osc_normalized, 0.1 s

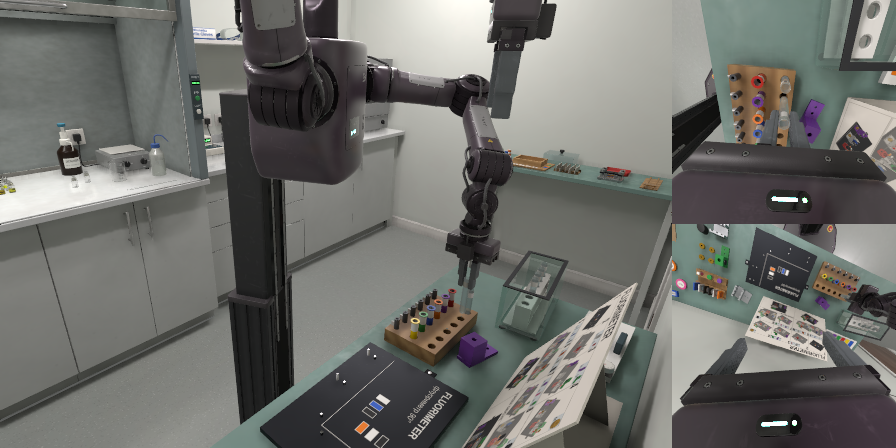R 392 -268 586, 0 0 -100, 0 100 0, 110. L 410 56 141, 0 0 -100, 90 -43 0, 14. Base. Camera 348 -857 639, -26 89 -38, 96 29 2

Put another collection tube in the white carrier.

[0.000, 0.000, 0.000, 0.000, 0.000, 0.000, -1.00, 0.024, 0.012, 0.145, 0.000, 0.000, 0.000, 0.80, 0.000, 0.000, 0.000]
